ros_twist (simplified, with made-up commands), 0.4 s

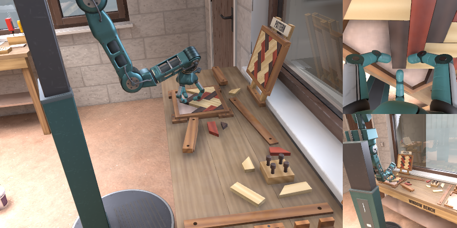R 429 23 824, 0 -3 -100, -6 -100 3, 40, tips 0 -30 137, 24 14 137, -23 13 136. Base. Camera -100 -1170 1479, 30 82 -48, 92 -39 -10

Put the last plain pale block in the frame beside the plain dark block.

twist: {linear: {x: 0.000, y: 0.000, z: 0.000}, angular: {x: 0.00, y: 0.00, z: 0.00}}
gripper: {position: 0.049}
thumb: {thumb_x: 0.000, thumb_y: -0.004, thumb_z: 0.000}
index: {index_x: 0.009, index_y: 0.004, index_z: -0.001}
middle: {middle_x: -0.010, middle_y: 0.005, middle_z: 0.003}
cmd_vel: {linear: {x: 0.000, y: 0.000}, angular: {z: 0.000}}
